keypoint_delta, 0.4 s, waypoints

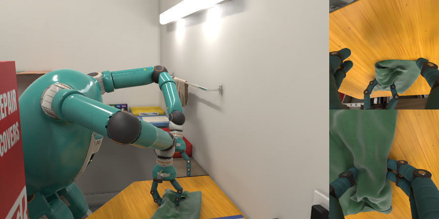R -5 555 1112, -3 100 1, -98 -3 17, 44, tips 0 -51 145, 12 10 147, -12 9 147. L 38 513 1294, -7 93 -36, 99 1 -17, 110, tips 0 64 145, 12 -63 147, -12 -63 147. Base. Camera 1276, 0 18 98, 100 0 0

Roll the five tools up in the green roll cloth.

R517494497448504509478489504t500513500i500491496m500491496 L500500499505500501496500503t500500500i500500500m500500500 B500500500
